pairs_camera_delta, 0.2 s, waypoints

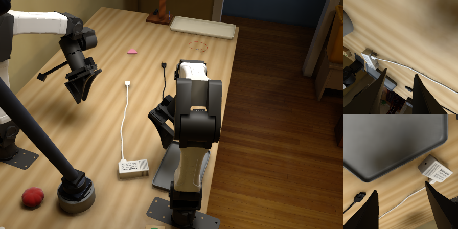R 2 79 1054, -47 65 59, -47 38 -79, 75. L -305 -52 1147, 38 91 16, 15 -23 96, 44. Camera 833, 5 -76 -65

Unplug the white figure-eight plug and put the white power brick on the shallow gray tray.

R: position x=-10 y=+6 z=-8 rotation rx=+2.7 ry=-7.0 rz=-3.6 | L: position x=+10 y=+13 z=-15 rotation rx=-1.0 ry=+8.1 rz=+1.2 grip=+1
